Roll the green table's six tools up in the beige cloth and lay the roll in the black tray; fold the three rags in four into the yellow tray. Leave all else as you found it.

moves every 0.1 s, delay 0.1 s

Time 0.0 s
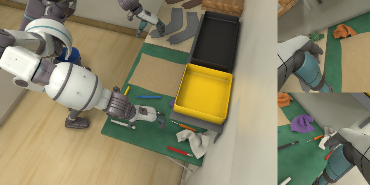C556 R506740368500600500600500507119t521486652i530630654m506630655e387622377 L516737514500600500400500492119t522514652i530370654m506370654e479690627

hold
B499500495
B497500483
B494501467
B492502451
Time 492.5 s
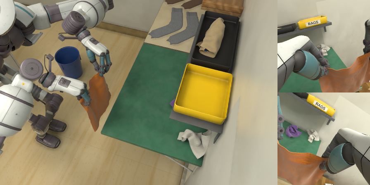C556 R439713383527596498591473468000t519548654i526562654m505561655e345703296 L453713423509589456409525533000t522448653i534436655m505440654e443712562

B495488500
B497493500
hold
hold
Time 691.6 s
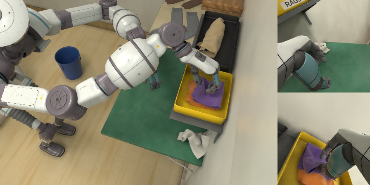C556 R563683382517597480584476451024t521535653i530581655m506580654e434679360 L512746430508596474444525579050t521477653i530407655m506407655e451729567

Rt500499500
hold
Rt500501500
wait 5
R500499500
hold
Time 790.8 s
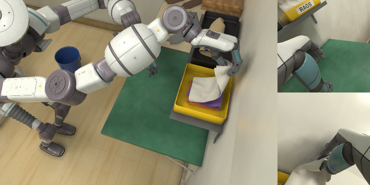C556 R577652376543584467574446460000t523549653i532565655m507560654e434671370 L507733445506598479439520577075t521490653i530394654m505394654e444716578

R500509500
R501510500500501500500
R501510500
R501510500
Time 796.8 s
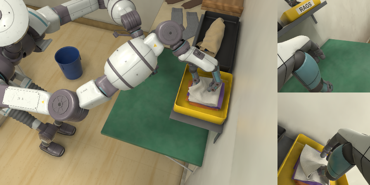C556 R562679381520596478584472453026t521535653i530581654m506582654e434683360 L507733445506598479439520577075t521490653i530394654m505394654e444716578

R499500501502500502500
R497499501502500503500
R496499502502500504500
R496500503503500506500
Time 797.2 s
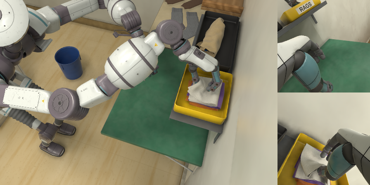C556 R561679382516597481585477452026t521535653i530581654m506582654e435682361 L507733445506598479439520577075t521490653i530394654m505394654e444716578

R495500503504500506500
R495500503503500506500
R494499502503500505500
R495498502502500504500
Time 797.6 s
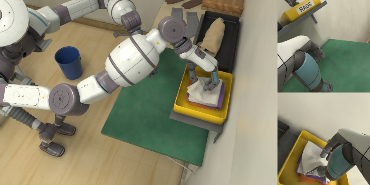C556 R558679383508599486586486451026t521535653i530581654m506582654e435680365 L507733445506598479439520577075t521490653i530394654m505394654e444716578

R495497502502500503500
R495495502501500503500
R495493502501500503500
R494491503501500502500
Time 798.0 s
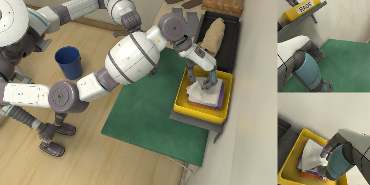C556 R556677384503599488587491451026t521535653i530581654m506582654e435677367 L507733445506598479439520577075t521490653i530394654m505394654e444716578

R494491503501500502500t500499500i500501500m500501500e498489502
R493490502
R492488502500500500500t500498500i500502500m500502500
R490487502500499498500
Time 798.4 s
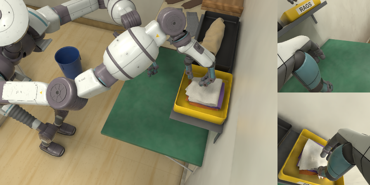C556 R553673385502599489587493451028t521534653i530582654m505583654e434674366 L507733445506598479439520577075t521490653i530394654m505394654e444716578

R489485502499499498500
R488484502499499498500t500498500i500502500m500502500
R488483503498499497500m500501500
R488483503498498497500t500498500i500502500m500502500
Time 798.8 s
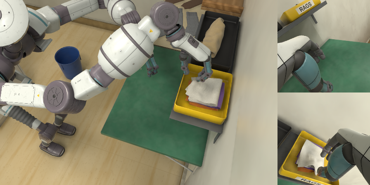C556 R549666386506599487587488453032t521532653i530584654m505585654e433673362 L507733445506598479439520577075t521490653i530394654m505394654e444716578

R488484502499498497500
R489485501499498498500t500497500i500502500m500502500
R491487501499499498500t500498500i500501500
R493490501499499498500t500497500i500503500m500503500
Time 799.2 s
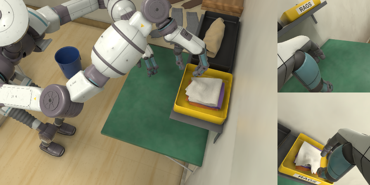C556 R544660387510598485588484455036t521530653i530586654m505586654e431672358 L507733445506598479439520577075t521490653i530394654m505394654e444716578

R496493501i500502500
R498497500
hold
R500500500
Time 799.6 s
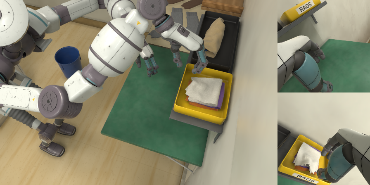C556 R543658387512598485588483456040t521528653i530588654m505589654e431672357 L507733445506598479439520577075t521490653i530394654m505394654e444716578

hold
Rt501499500i500501500m500501500
R500500500499500499500
R500501500499499498500i500501500
R501502500499499495500t500497500i500502500m500502500
R502503500498499493500t500498500m500501500
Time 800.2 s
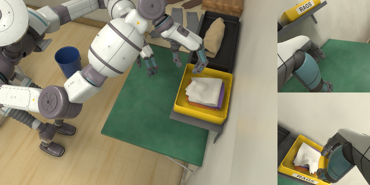C556 R543659387514598484588481457042t522527653i530589654m505590654e430673355 L507733445506598479439520577075t521490653i530394654m505394654e444716578

R503505501498499491500t500496500i500503500m500503500
R504506501497499490500t500499500i500501500m500501500e496512483
R504506500497499488500t500497500i500503500m500503500
R504506500497499488500t500499501i500501500m500501500
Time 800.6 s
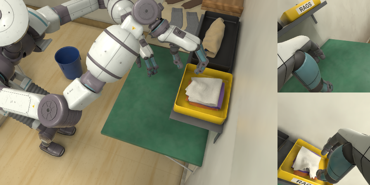C556 R545660387527594480585467459047t521524653i530592655m505592654e429679348 L507733445506598479439520577075t521490653i530394654m505394654e444716578

R505507500497498488500t500496501i500503500m500503500
R505508501497498488500t500499500i500501500m501501500
R505510500497499489500t500497500i500504500m501504500
R506509500498499491500t500500499i499500500m501500500
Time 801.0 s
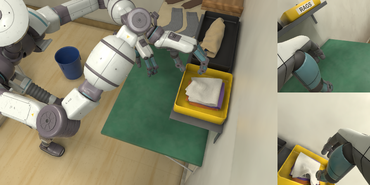C556 R548663388544587477579451463052t521522653i530594655m506594654e427686342 L507733445506598479439520577075t521490653i530394654m505394654e444716578

R506508499499499493500t500496500i500503500m500503500
R505508500499499495500i500503500m500502500
R505509499
R505510498
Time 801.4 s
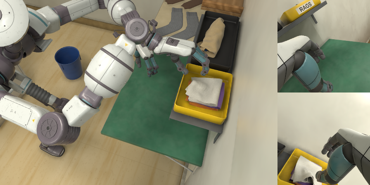C556 R550666387552582476574443465058t521519653i530597655m506597654e427691340 L507733445506598479439520577075t521490653i530394654m505394654e444716578

R505510498e500503499
R505511498e500503499
R505512498e500506499
R505513498e500507498
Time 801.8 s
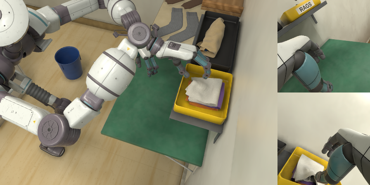C556 R553670386552582475574443465060t521518653i530598655m506598654e427693339 L507733445506598479439520577075t521490653i530394654m505394654e444716578

R505511498
R505509498
R504506499
R504506498
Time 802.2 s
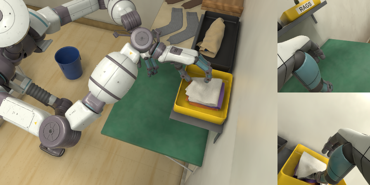C556 R555675386552582476574443465060t521518653i530598655m506598654e427695339 L507733445506598479439520577075t521490653i530394654m505394654e444717578

R504504498
R505503498
R505502499
R505500499
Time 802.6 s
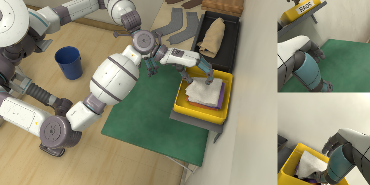C556 R557677385551582476574443465060t521518653i530598655m506598654e428695340 L507733445506598479439520577075t521490653i530394654m505394654e444717578

R505499499
R505499498
R504499498
R503499499
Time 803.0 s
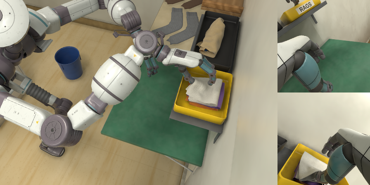C556 R559676384551582476574443465060t521518653i530598655m506598654e428695341 L507733445506598479439520577075t521490653i530394654m505394654e444717578

hold
hold
hold
R500500499
R500500498
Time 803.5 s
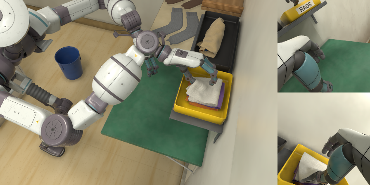C556 R559676384552582476574443465060t521518653i530598655m506598654e428695341 L507733445506598479439520577075t521490653i530394654m505394654e444717578

R500500496
R499500494
R498501493
R498501492
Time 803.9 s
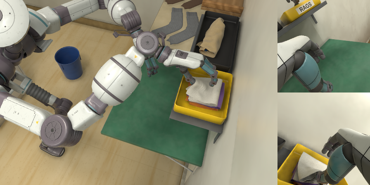C556 R559676382552582476574443465060t521518653i530598655m506598654e428696339 L507733445506598479439520577075t521490653i530394654m505394654e444717578

R498500491
R498500490e495498492
R498500490
R497500490
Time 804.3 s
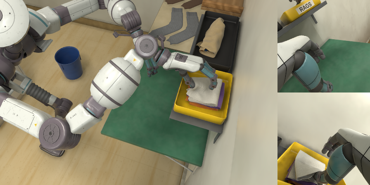C556 R558676378552582475574443465060t521518653i530598655m506598654e426695337 L507733445506598479439520577075t521490653i530394654m505394654e444716578

R497502491
R498501491
R498501491
R497500492
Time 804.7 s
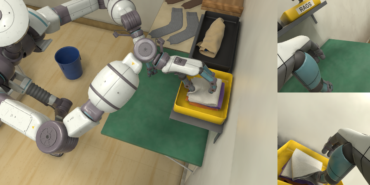C556 R557677375552582476574443465060t521518653i530598655m506598654e424696334 L507733445506598479439520577075t521490653i530394654m505394654e444716578

R497501492
R497501491
R497501490
R497501490
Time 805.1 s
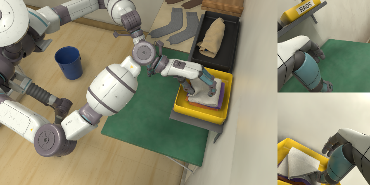C556 R556677371552582476574443465060t521518653i530598655m506598654e423697331 L507733445506598479439520577075t521490653i530394654m505394654e444716578

R497501491
R497501491
R497501491
R497501492e495499493
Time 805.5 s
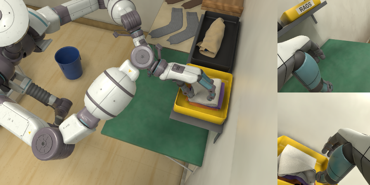C556 R554677367552582476574443465060t521518653i530598655m506598654e421699329 L507733445506598479439520577075t521490653i530394654m505394654e444716578

R497500493e496498494
R497499494e495500494
R498501494e496501495
R498500494
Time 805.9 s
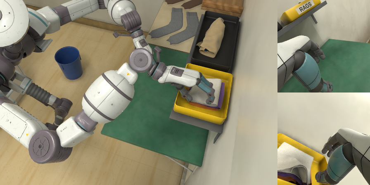C556 R553678364552582476574443465060t521518653i530598655m506598654e419698326 L507733445506598479439520577075t521490653i530394654m505394654e444716578

R498500496
R497498497
R496496499
R494494499
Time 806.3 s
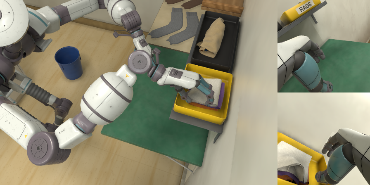C556 R552677362552582476574443465060t521518653i530598655m506598654e418698325 L507733445506598479439520577075t521490653i530394654m505394654e444716578

R493493501
R493493501
R493492502
R493490502500500501500
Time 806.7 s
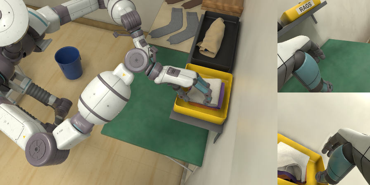C556 R549674363552582476574443465060t521518653i530598655m506598654e418697324 L507733445506598479439520577075t521490653i530394654m505394654e444716578

R492487504501500502500
R490485505501500503500
R489484505501500503500
R488483506502500503500
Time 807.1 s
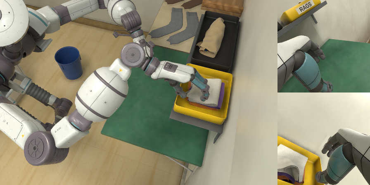C556 R546669364549584477576445464060t521518653i530598655m506598654e418693325 L507733445506598479439520577075t521490653i530394654m505394654e444716578

R489483505502500504500e500485503
R490484505502500504500e501485504
R491486505501500504500e500485504
R492489504501500503500
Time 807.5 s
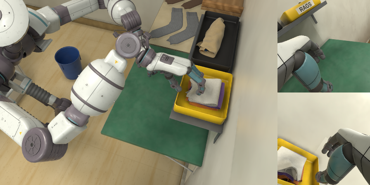C556 R541663367545587479578450463060t521518653i530598655m506598654e418688326 L507734445506598479439520577075t521490653i530394654m505394654e444716578

R494489503501500502500
R496497501
hold
hold
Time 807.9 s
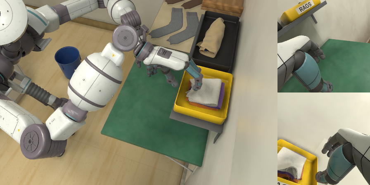C556 R538659368543588480580453462060t521518653i530598655m506598654e418685327 L507733445506598479439520577075t521490653i530394654m505394654e444715579

hold
hold
hold
hold
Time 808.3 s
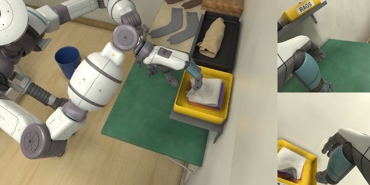C556 R539659368543588480580453462060t521518653i530598655m506598654e418685327 L507733445506598479439520577075t521490653i530394654m505394654e444715579

Rt500504500i500497500m500496500
R502501501t500508500i500493500m500493500
R503501502501500501500t500511500i500490500m500490500
R504503503t500511500i500489500m500489500
R505504504501500502500t500510500i500489500m500489500
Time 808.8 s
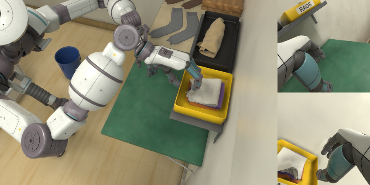C556 R540660368542589480580454462040t521528653i530589655m506588655e419685328 L507733445506598479439520577075t521490653i530394654m505394654e444715579

R507505505501500503500t500509500i500489500m500489500
R508506506501500504500t500510500i500488500m500489500
R508507507502500504500t500510500i500493500m500495500
R509508506502500504500t500503500i500495500m500495500
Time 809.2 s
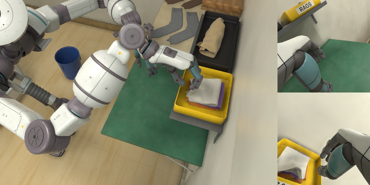C556 R542662371537591482582459461016t521539653i530576655m506575655e421685332 L507733445506598479439520577075t521490653i530394654m505394654e444715579

R510508507502500505500t500504500i500497500m500497500
R510509507503500505500t500502499i500498499m500498499
R510509508503500505500t501510497i500493498m500497498
R510510506502500506500t500502500i500499500m500499500
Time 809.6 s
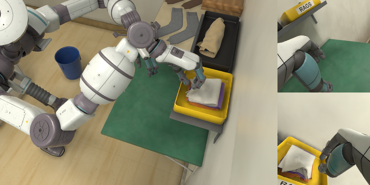C556 R546666374530594486585466459008t522544652i530572654m506573654e425684338 L507733445506598479439520577075t521490653i530394654m505394654e444715579

R510509507502500506500t500503499i500498500m500499500
R510509507503500505500t501507498i500496498m500497499
R510509507503500505500t500498501i500501501m500500501
R509508506502500505500
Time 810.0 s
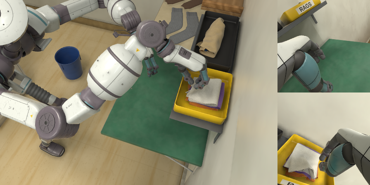C556 R550670377522597490587475458000t522550651i530568653m506570653e428683344 L507733445506598479439520577075t521490653i530394654m505394654e444715579

R507507506502500504500t499494502i500504502
R506506504502500503500m500501500
R505505503501500503500
R504504502501500502500
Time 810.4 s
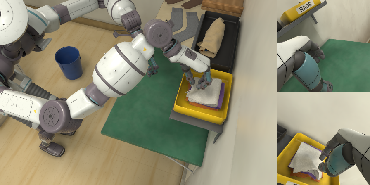C556 R553673379517598492589481458008t521544653i530572655m506572655e430682350 L507733445506598479439520577075t521490653i530394654m505394654e444715579

R503502502
hold
R500500500500500500500
hold
hold
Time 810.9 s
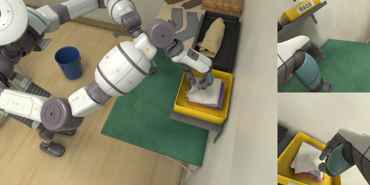C556 R553673379516598493589482458008t521544653i530572655m506572655e431682350 L507733445506598479439520577075t521490653i530394654m505394654e444715579

hold
R500502501
R500504501
R501506501
R501506500
